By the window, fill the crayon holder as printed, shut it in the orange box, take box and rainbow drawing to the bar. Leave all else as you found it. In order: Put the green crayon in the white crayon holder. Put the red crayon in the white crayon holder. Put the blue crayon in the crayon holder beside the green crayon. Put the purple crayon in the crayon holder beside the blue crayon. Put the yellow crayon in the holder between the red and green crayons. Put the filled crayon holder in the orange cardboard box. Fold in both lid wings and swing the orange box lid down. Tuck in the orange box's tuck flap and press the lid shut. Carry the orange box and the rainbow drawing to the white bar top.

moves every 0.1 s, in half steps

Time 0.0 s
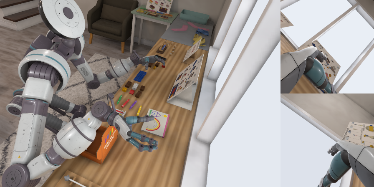C542 R527651363600499502501494400119t521486652i530630654m506630655e392713336 L549690557525495403409532475119t521513652i530370654m506370654e417761574

hold
R500496500e505520514 L500496500
R498486500e519558547 L500486500e495486512
R498474500e531576574 L500474500e493474520
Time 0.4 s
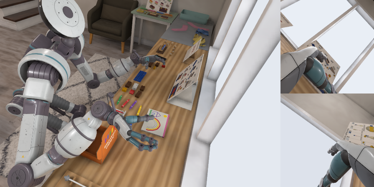C542 R527649363600499502502494400119t521486652i530630654m506630655e394718340 L549688557525495403409532475119t521513652i530370654m506370654e417760575

R498464500e537568586 L500464500e493462522
R498456500e541550587 L500456500e493454518
R498448498500502498500e547536587 L500448500e497450520
R502504500500500500500 L500502500e500502498
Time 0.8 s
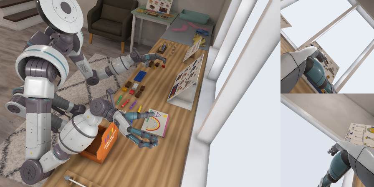C542 R527645363600499502502494400119t521486652i530630654m506630655e399727351 L549685557525495403408531475119t521514652i530370654m506370654e415754579

Le509500491
R500496500500500500500
L500502500
hold
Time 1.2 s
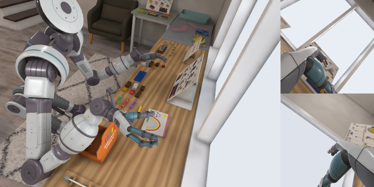C542 R527644363600499502502494400119t521486652i530630654m506630655e399727351 L549683557525495403409532475119t521514652i530370654m506370654e416754578

hold
B495500493
B483500479
R496500498 B469500462
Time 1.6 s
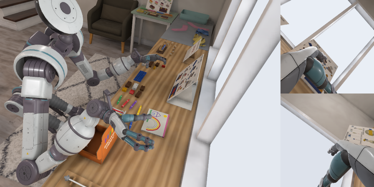C542 R520645357600500498498494400119t521486652i530630654m506630655e393726350 L549684550521495402408531478119t521514652i530370654m506370654e416754577

B456500448
B447500437
B443500430
B442501429
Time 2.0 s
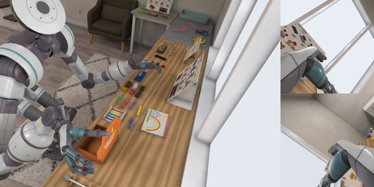C542 R469644330598499480480494402119t521486652i530630654m506630655e348727347 L533683514503495400405532496119t521514652i530370654m506370654e409754566

B446501433
B453501442
B463501454
B476500470
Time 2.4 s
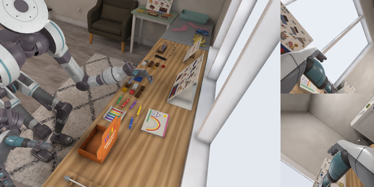C542 R423644316594499465465494407119t521486652i530630654m506630654e303727352 L516682488487495401406532510119t521514652i530370654m506370654e402754558

B490500487
hold
hold
hold
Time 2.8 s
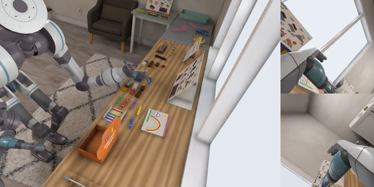C542 R422644315593499464464494407119t521486652i530630654m506630654e298727353 L516683486486495401406532511119t521514652i530370654m506370654e401754557

hold
hold
hold
hold
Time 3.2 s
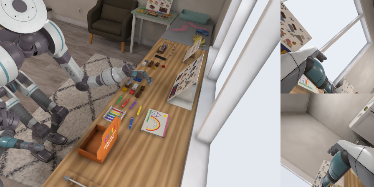C542 R421644315593499464464494407119t521486652i530630654m506630655e298727353 L515683486486495401406532512119t521514652i530370654m506370654e401754557

hold
hold
hold
Li499500500m500508500
Li496500500m500532494
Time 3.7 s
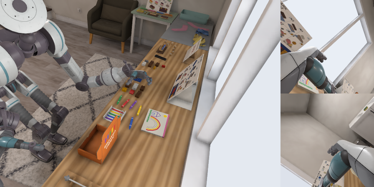C542 R421644315593499464464494407119t521486652i530630654m506630654e298727353 L515683486486495401406532512119t521514652i530370654m506371654e401754557

Li493500499m501562471
Li493500499m502564445
hold
hold
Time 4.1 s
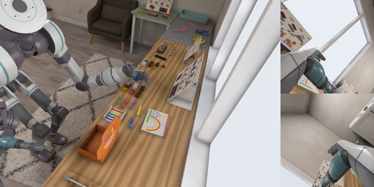C542 R421644315593499464464494407119t521486652i530630654m506630655e298727353 L515683486486495401406532512087t521514652i522371653m508443606e401754557

Lm501503491
Lm501501493
hold
hold
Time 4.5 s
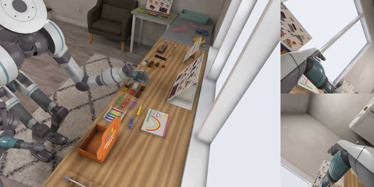C542 R421644315593499464464494407119t521486652i530630654m506630654e298727353 L515683486486495401406532512086t521514652i522371653m509445594e401754557

hold
Ri498500500m500490500
Ri496500500m500464492
Ri493500499m501436468
Ri494500499m502440448
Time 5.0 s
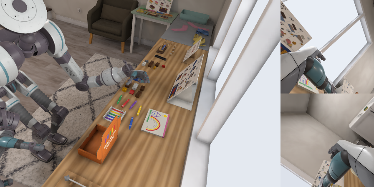C542 R421644315593499464464494407104t521486652i526629653m505592645e298727353 L515683486486495401406532512086t521514652i522371653m509445593e401754557

Rm503462449
hold
Ri499500500
Rm500499496
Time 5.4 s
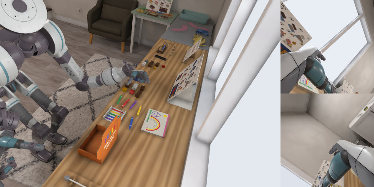C542 R421644315593499464464494407086t521486652i522630653m508555595e298727353 L515683486486495401406532512086t521514652i522371653m509445593e401754557

hold
hold
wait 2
R508506525496494506500t500501500i500495501 L492500526516498495500t500499500i500505501
R519514551491488511500t500504501i500489502e484488493 L485498553535496488500t500496501i500511502
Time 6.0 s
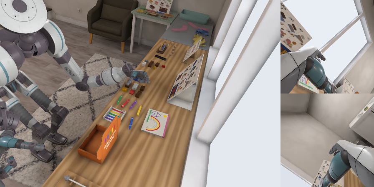C542 R421645316594500465465492407085t522487652i522628653m508554593e297726353 L515683487486499401406532512085t521514652i522372653m509445593e401754559

R527518582487484519500t500507501i500487501e481478485 L479496583551496481500t500493502i500513502
R529518582487482519500t500509501i500487501e485474481 L477496587555496481500t500491501i500513501
R519512549493488512500t500510500i500489500e493484488 L484498559539496486500t500489500i500512500
R507506514t500511500i500489500 L493500520t500489500i500511500
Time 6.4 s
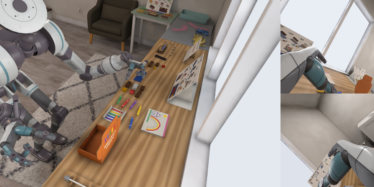C542 R427648332596508474476482405066t522496653i522612655m508554593e295723351 L511684503492532406410538521066t522503654i522389655m509445593e402745583

Rt500511500i500489495 Lt500490500i500511495
Rt500511500i501489489 Lt500490500i501511489
Rt500510498i502490484 Lt500490499i502510484
Rt501510492i503491485 Lt500490493i502509485
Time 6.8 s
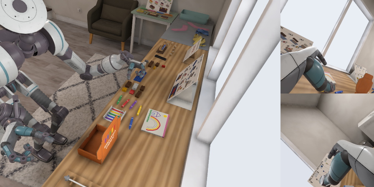C542 R427649331596509475476482405048t522508653i522598647m508554593e295723350 L511684503492534406410538521048t522493653i523403647m509445593e403745584

Rt502512484i502491491 Lt501490487i502509491
Rt502510482i502491497 Lt502489482i502509496
Rt501509488i501495500 Lt502491486
Rt500508494i501495500 Lt501491492i501505500
